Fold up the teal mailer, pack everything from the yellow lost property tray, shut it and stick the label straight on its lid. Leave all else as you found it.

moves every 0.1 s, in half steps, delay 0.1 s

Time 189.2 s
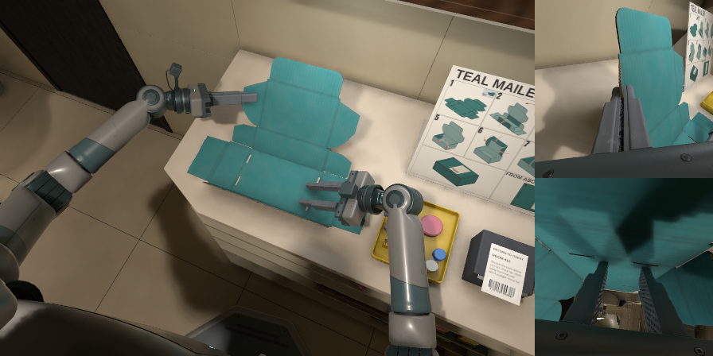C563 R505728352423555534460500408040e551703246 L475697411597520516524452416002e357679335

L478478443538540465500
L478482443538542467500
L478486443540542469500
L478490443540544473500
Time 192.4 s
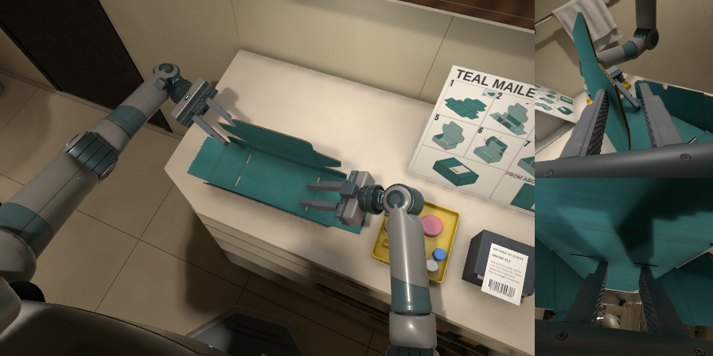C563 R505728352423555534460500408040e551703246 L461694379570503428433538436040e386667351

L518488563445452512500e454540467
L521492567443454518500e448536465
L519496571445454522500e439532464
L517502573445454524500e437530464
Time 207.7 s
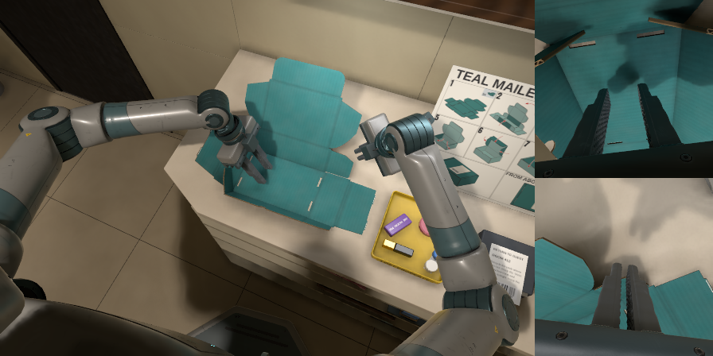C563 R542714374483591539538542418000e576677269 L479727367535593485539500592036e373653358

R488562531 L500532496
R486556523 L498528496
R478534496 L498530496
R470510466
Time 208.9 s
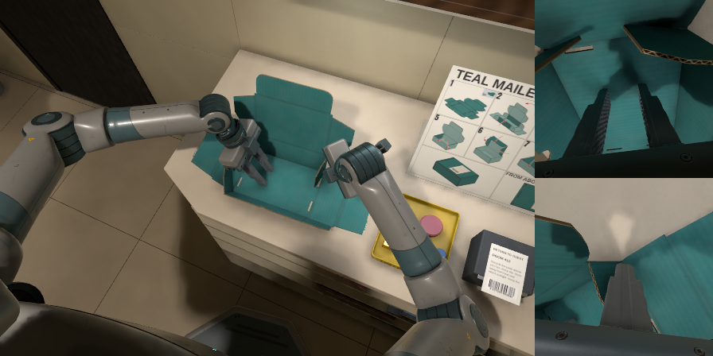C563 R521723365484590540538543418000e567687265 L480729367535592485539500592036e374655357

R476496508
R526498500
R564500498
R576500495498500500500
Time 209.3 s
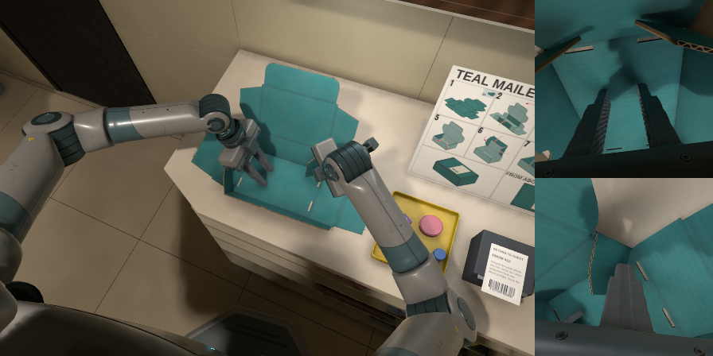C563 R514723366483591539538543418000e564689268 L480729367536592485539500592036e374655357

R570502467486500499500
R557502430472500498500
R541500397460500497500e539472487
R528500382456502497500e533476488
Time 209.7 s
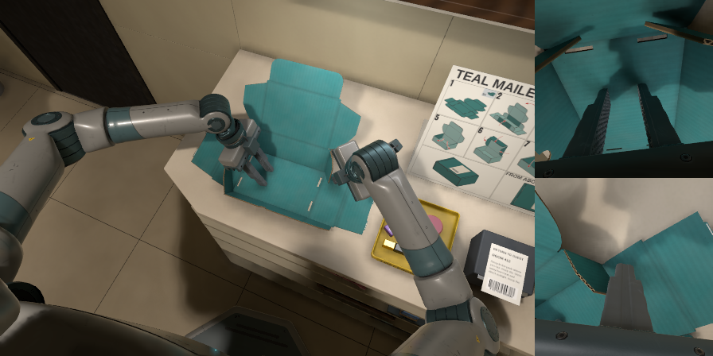C563 R528724358484594530538534414000e571685264 L480729367535592485539500592036e374655357

R510500375456502497500e536470492
R491500374458502497500e546458497
R479498375460500497500e556442502
R472498378464500498500e556436504
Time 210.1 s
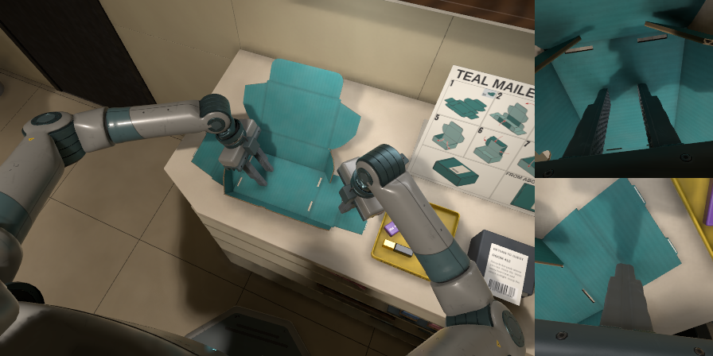C563 R529724336486599506538511408000e577680262 L480729367535592485539500592036e374655357

R458498387474500500500e542452499
R445498404484502499500e520478497
R432498448e498490522
R432498501496500500500e477498552
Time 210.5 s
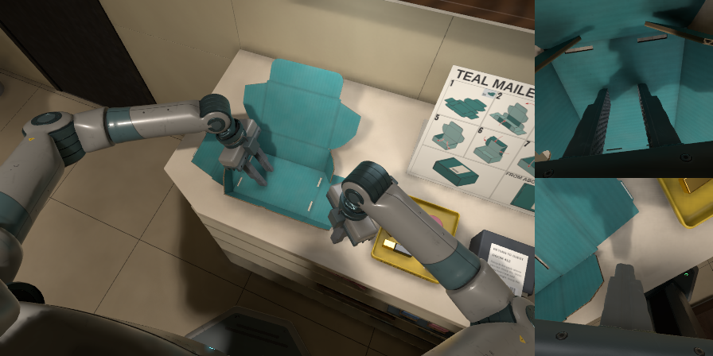C563 R521723318487599492537497407000e585672261 L480729367535592485539500592036e374655357

R455498549e472496566
R485500577
R500500588
R492502591
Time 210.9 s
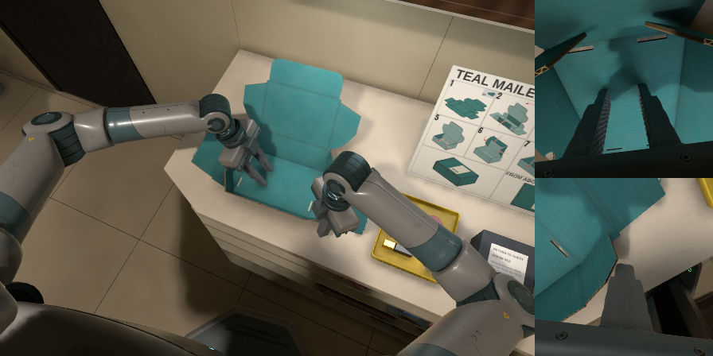C563 R514723324487599490537496407000e582671270 L480729367535592485539500592036e374655357

R472500586
R451500576
R436500559
R437500542
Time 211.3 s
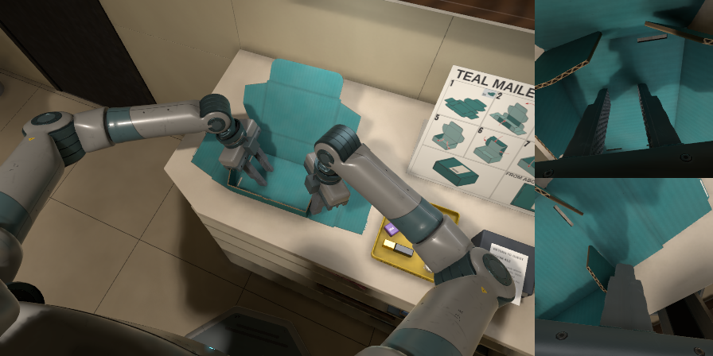C563 R510723340487599490537495407000e574671282 L480729367535592485539500592036e374655357

R473500514
R517500487
R552500462
R565500453502494500500
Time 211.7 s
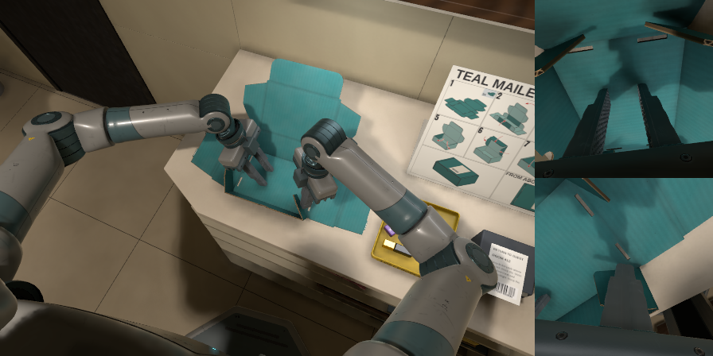C563 R506723342487599490537496407000e569672287 L480729367536592485539500592036e374655357

R579498460502476496500
R591492478506456494500
R600490491505442490500
R602488497507436489500e555444478
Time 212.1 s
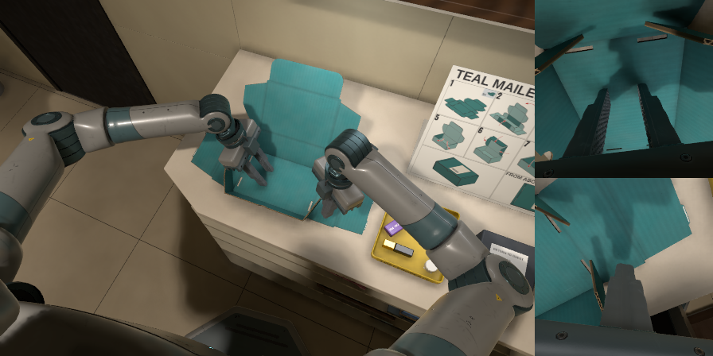C563 R520722336491599491552497415000e579669278 L480729367535592485539500592036e374655357

R604490499507434487500
R604488501507436487500
R600496499505438488500
R592506502505444490500
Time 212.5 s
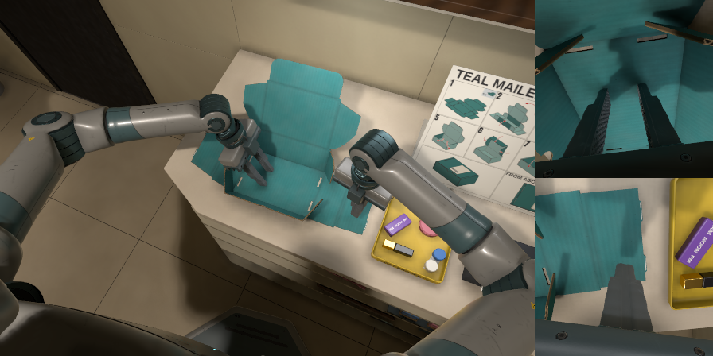C563 R536721335500600494578496438000e589659273 L480729367535592485539500592036e374655357

R568530497503460492500
R542546497504478496500
R518540497
hold
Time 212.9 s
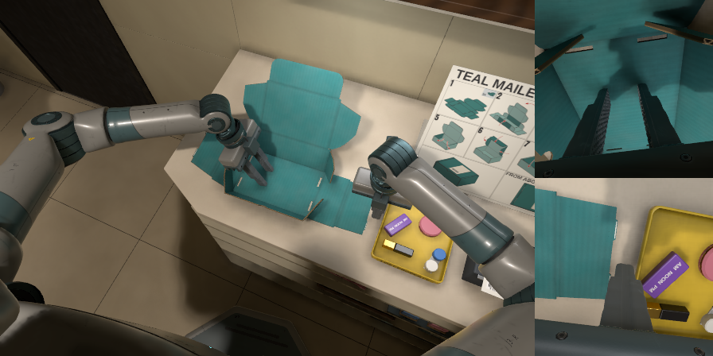C563 R549725335506600497592493460000e593655267 L480729367535592485539500592036e374655357

hold
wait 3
R500500502
R500500504
hold
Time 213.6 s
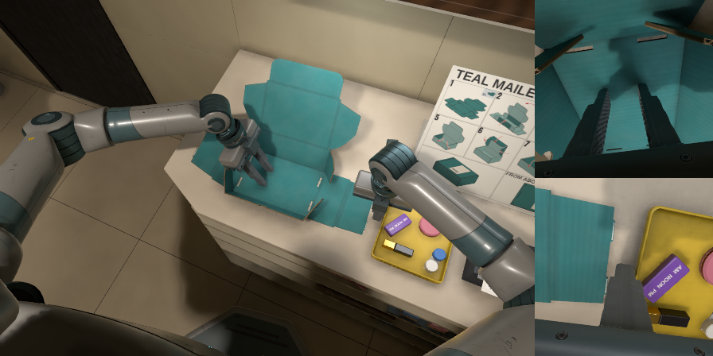C563 R550727335506600498592493461000e594656266 L480729367535592485539500592036e374655357

hold
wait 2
R500500502 B500501499
R500500504 L498530498 B500502498
R500500506500498500500 L498530498500498502500 B499503496
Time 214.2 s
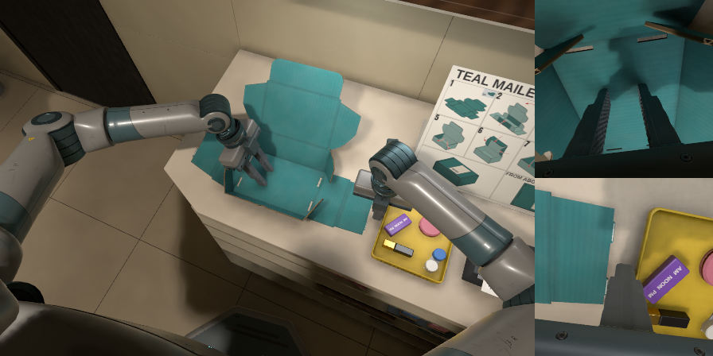C563 R550727335506600498592493461000e593656266 L480729367535592485539500592036e374655357

R501500510 L496530500 B499504494
R501500512500496500500 L496530500500496502500 B499506493
R501500516500496500500 L498528500500496500500 B498507492
R501500518498496500500 L496528502500496500500 B498508490
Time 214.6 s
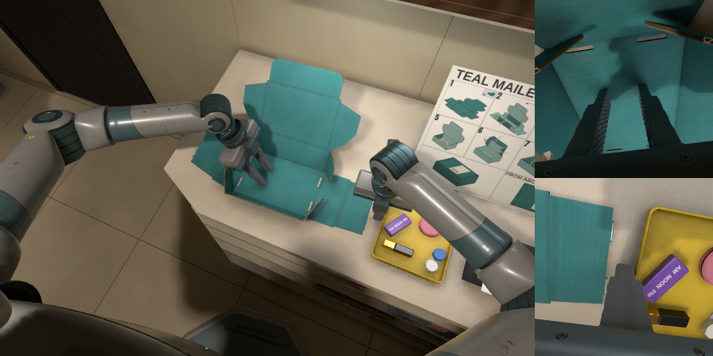C563 R551727335506600498592493461000e592656265 L480729367535593485539500592036e374655359

R501500520500494500500 L494528502500494500500 B498509488
R501500522500494500500 L494530502500494500500 B498511487
R502500524500492500500 L496530504500494500500 B497512486
R502498526500492500500 L494530504500494500500 B497512485
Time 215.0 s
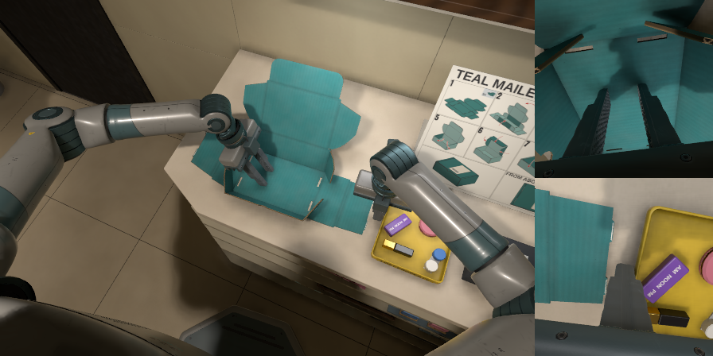C563 R551727335506600497592493461000e588656263 L480729367535593485539500592036e374655361

R502498528500492500500 L492530505500492502500 B497513484
R504500530500492500500 L494530504500492502500 B497514483
R504502532500492500500 L492530505500492502500 B497515482
R502500534500492500500 L492528505500492500500 B497515482
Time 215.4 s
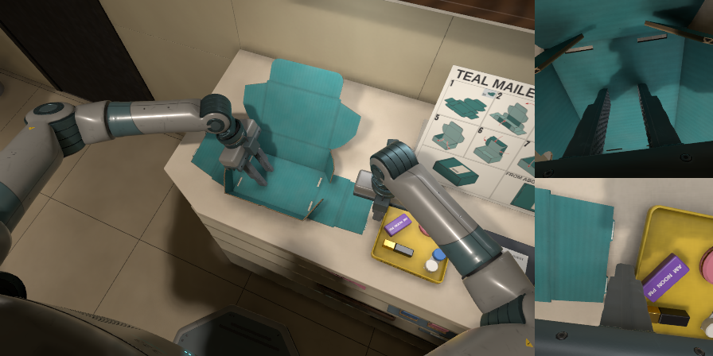C563 R550727334506600497592493461000e582656260 L480729367535593485539500592036e373655364

R502500534500492500500 L492528507500492500500 B496515481
R502500536500490498500 L492528507500492500500 B496516480
R504500534500490498500 L492528507500492500500 B496517480
R504500536500490500500 L492528507500492500500 B497517480
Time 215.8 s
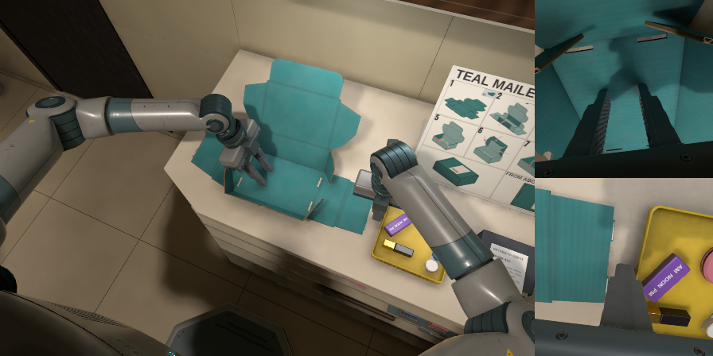C563 R550727335506600497592493460000e575656257 L480729367535593485539500592036e373655368

R502500536500490500500 L490530507500490500500 B496516480
R504500536502490500500 L490530507500490502500 B496516479
R504500534502490500500 L490530507500490502500 B496517480
R504500536502490500500 L492530505500492502500e498508496 B497517480
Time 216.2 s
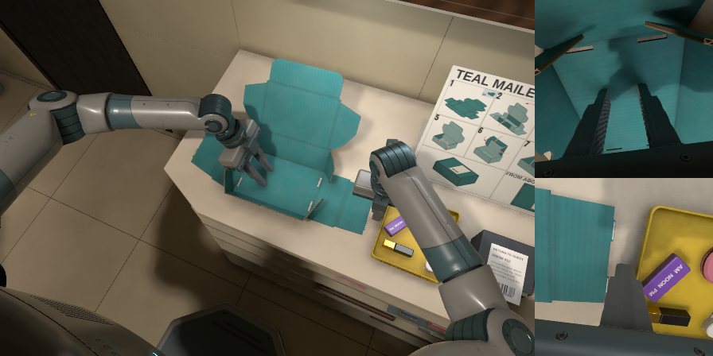C563 R550727334506600497592493461000e568655255 L480729367535592485539500592036e372656372

R502500536500490500500 L492530507500492500500 B497516481
R504500536500492500500e492490535 L490530507500492500500 B497515481
R504500534500492500500 L492530507500492502500 B496515482
R504500530500492500500 L492530507500492502500 B497514482
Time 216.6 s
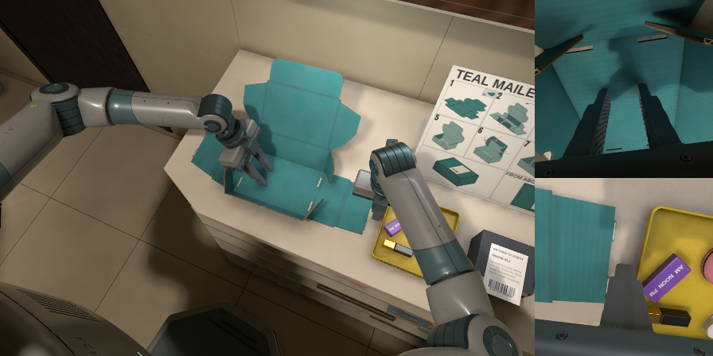C563 R550727335506600497592493461000e561655253 L480729367535592485539500592036e372655377

R502500528500492500500 L492530505500492502500 B497513483
R502500528500492500500 L492530505500494502500 B497513485
R504500526500492500500 L494530504500494502500 B497512486
R504498524 L492530505500494500500 B498511486
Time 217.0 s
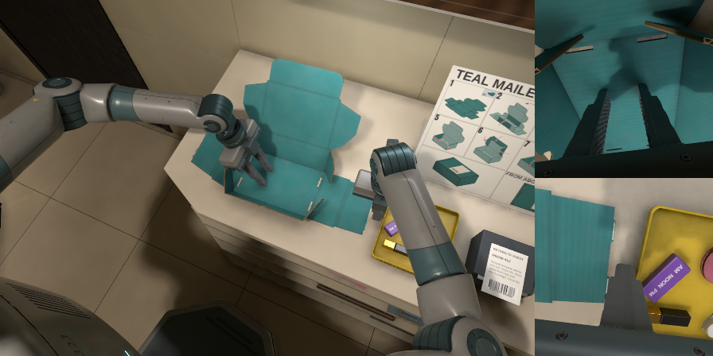C563 R550727335506600497592493461000e554654253 L480729367535593485539500592036e372655381

R503500522500494500500 L492530503500494500500 B498509488
R503502520500494500500 L494530502 B498509490
R503500518 L494530502500496502500 B498508491
R501500514502496498500 B498506492
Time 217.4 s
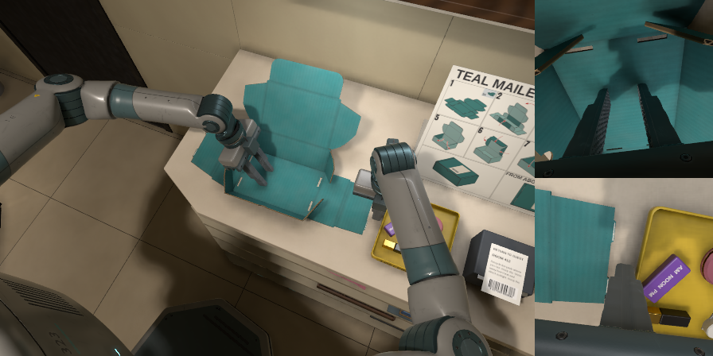C563 R550727335506600497592493461000e550653253 L480729367536592485539500592036e372656384

R501500512 L494530500500496502500 B499504494
R501502508500498500500 B499504496
L496530498 B500503497
R500500504500498500500
